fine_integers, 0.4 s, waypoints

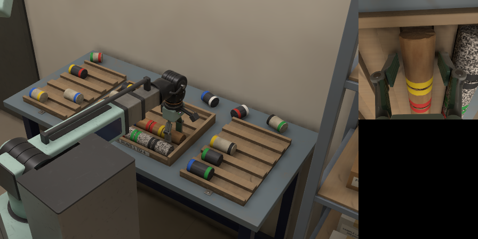R 51 -579 20, 0 0 -100, -11 99 0, 60. Base. Camera -827 426 1082, 52 -61 -60, -76 -65 1
5117,-57895,1967,1799,-31355,-16,5973,0,0,0

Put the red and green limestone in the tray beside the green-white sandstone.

7015,-58540,6678,2005,-31365,41,5971,-10,0,0
